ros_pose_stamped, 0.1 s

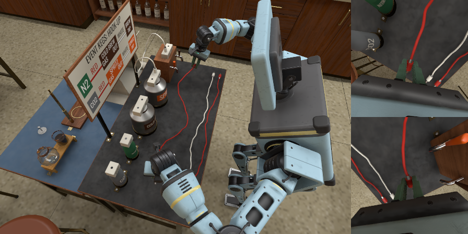R 525 -337 130, 17 6 -98, 96 -23 15, 15. L 527 359 120, 21 -3 -98, -95 -26 -19, 15. Base. Camera 365 616 988, 16 -54 -83, -96 -28 0
right_pose: {position: {x: 0.5250, y: -0.3371, z: 0.1302}, orientation: {x: 0.778, y: 0.622, z: 0.085, w: 0.027}}
right_gripper: {position: 0.0154}
left_pose: {position: {x: 0.5270, y: 0.3586, z: 0.1204}, orientation: {x: -0.789, y: 0.605, z: -0.092, w: 0.051}}
left_gripper: {position: 0.0154}
base: {forward: 0.0000, left: 0.0000, turn_left: 0.000}

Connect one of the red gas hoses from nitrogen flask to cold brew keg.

right_pose: {position: {x: 0.5332, y: -0.2878, z: 0.1558}, orientation: {x: 0.796, y: 0.586, z: 0.152, w: 0.001}}
right_gripper: {position: 0.0000}
left_pose: {position: {x: 0.5356, y: 0.3480, z: 0.1430}, orientation: {x: -0.812, y: 0.561, z: -0.161, w: 0.035}}
left_gripper: {position: 0.0000}
base: {forward: 0.0000, left: -0.0001, turn_left: 0.000}
